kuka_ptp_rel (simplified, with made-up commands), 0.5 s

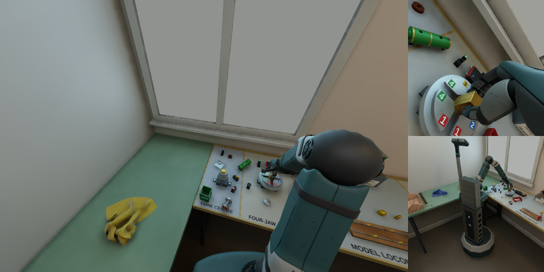R joints 29 20 125 -3 -15, 505 -239 95, -3 -16 -99, 95 -30 1, 19, tips 16 28 124, 24 62 126, 7 62 126. Torso joints 618. Base. Camera 27 171 744, 80 -2 -61, -3 -100 0

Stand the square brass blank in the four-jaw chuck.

PTP_REL {A1 -0.03, A2 0.07, A3 0.07, A4 -0.15, A5 0.02}
GRIP(38.6)
SET_thumb({thumb_x -1.0, thumb_y -20.1, thumb_z 2.8})
SET_index({index_x 1.2, index_y 17.0, index_z 1.3})
SET_middle({middle_x 0.9, middle_y 15.8, middle_z 1.3})
